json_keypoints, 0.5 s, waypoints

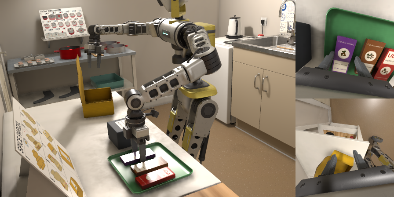R 456 -321 1023, 17 22 -96, -86 -44 -25, 51. L 410 508 874, 0 0 -100, -15 99 0, 64. Base. Camera 612 1445 1434, -24 -91 -34, -96 28 -6
{"right": {"points": [435.8, -347.6, 1138.3, 486.5, -305.8, 1031.8, 425.1, -336.7, 1014.1]}, "left": {"points": [410.4, 508.2, 994.2, 404.0, 549.8, 874.3, 416.5, 466.9, 874.2]}, "base": [0.0, 0.0, 0.000]}

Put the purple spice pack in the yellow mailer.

{"right": {"points": [436.2, -347.4, 1138.3, 486.7, -305.7, 1031.7, 425.3, -336.7, 1014.1]}, "left": {"points": [410.3, 508.3, 987.6, 403.8, 550.1, 867.7, 416.3, 467.2, 867.5]}}
